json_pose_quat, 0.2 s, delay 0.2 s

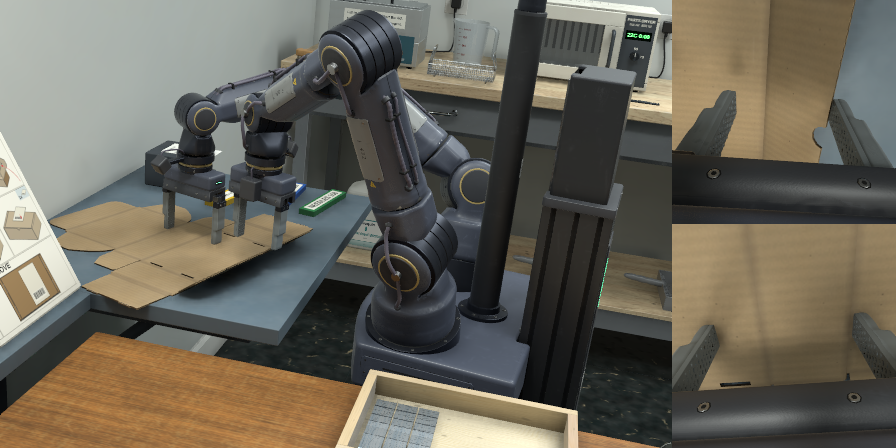R 524 74 15, 0 0 -100, 98 -18 0, 104. L 363 128 55, 3 0 -100, -98 19 -3, 72. Base. Camera -246 1470 617, 31 -89 -34, -93 -36 9
{"right": {"position": [0.524, 0.074, 0.015], "rotation": [0.000, -0.768, -0.640, -0.002], "gripper": 0.104}, "left": {"position": [0.363, 0.128, 0.055], "rotation": [0.010, -0.637, 0.770, -0.010], "gripper": 0.072}, "base": [0.000, 0.000, 0.000]}

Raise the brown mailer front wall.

{"right": {"position": [0.522, 0.074, 0.004], "rotation": [-0.004, -0.767, -0.642, -0.002], "gripper": 0.105}, "left": {"position": [0.342, 0.159, 0.056], "rotation": [0.056, -0.635, 0.768, -0.069], "gripper": 0.045}}
